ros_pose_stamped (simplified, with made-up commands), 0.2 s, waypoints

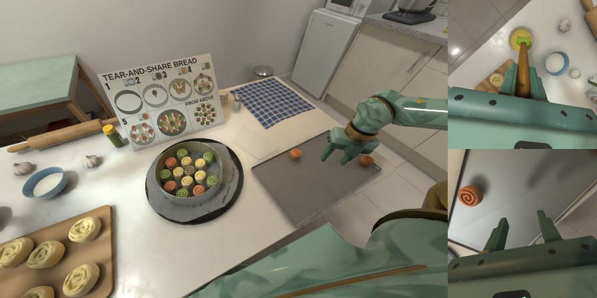R 307 -499 91, 1 1 -100, -61 -79 -1, 51. L 513 556 300, 23 16 -96, 64 -77 2, 19. Base. Head -23 51. Camera 159 -30 549, 57 -25 -78, -40 -92 0
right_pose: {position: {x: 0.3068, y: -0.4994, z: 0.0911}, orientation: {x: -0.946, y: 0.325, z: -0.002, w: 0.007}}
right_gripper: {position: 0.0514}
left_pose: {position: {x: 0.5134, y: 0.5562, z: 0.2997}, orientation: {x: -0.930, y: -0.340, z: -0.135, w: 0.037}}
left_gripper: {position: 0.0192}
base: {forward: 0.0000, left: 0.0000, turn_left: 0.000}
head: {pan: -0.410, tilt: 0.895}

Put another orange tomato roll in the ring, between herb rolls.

right_pose: {position: {x: 0.2941, y: -0.5538, z: 0.0870}, orientation: {x: -0.929, y: 0.370, z: -0.001, w: 0.004}}
left_pose: {position: {x: 0.5134, y: 0.5562, z: 0.2997}, orientation: {x: -0.930, y: -0.340, z: -0.135, w: 0.038}}
left_gripper: {position: 0.0097}
base: {forward: 0.0002, left: 0.0001, turn_left: 0.000}
